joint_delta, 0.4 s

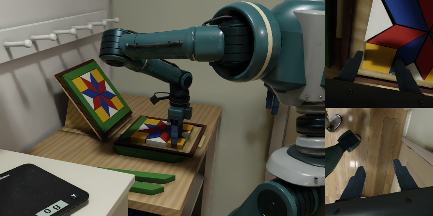R joints 20 53 -37 135 57 -105 -4, 301 -229 110, 0 1 -100, 88 -47 0, 52. L joints 82 37 -115 110 71 -65 121, 376 143 37, 1 0 -100, 67 -74 0, 58. Torso joints 389. Base. Camera -564 813 567, 79 -51 -35, -53 -85 4

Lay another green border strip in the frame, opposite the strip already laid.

L502500502500506497497510 B500500500
